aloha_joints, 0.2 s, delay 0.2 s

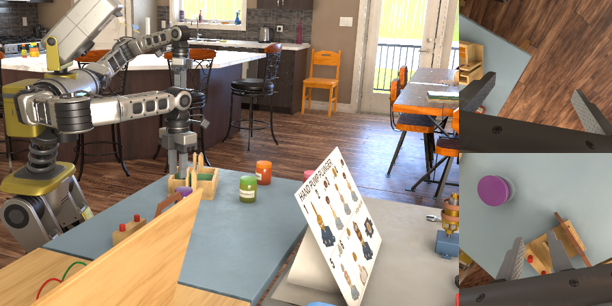R joints 98 48 -94 97 -84 91 -2, 465 -227 167, 0 1 -100, 78 -63 0, 33. L joints -18 108 41 106 113 -105 28, 350 390 304, 0 0 -100, 0 100 0, 110. Torso joints 403. Base. Camera 744 -1573 629, -9 95 -28, 99 11 2
[-0.317, 1.880, 0.710, 1.843, 1.968, -1.836, 0.483, 1.00, 1.717, 0.846, -1.642, 1.699, -1.465, 1.590, -0.042, 0.30, 0.403, 0.000, 0.000, 0.000]

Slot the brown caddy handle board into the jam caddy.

[-0.317, 1.880, 0.710, 1.842, 1.968, -1.836, 0.483, 1.00, 1.730, 1.025, -1.615, 1.619, -1.485, 1.659, -0.566, 0.30, 0.403, 0.000, 0.000, 0.000]
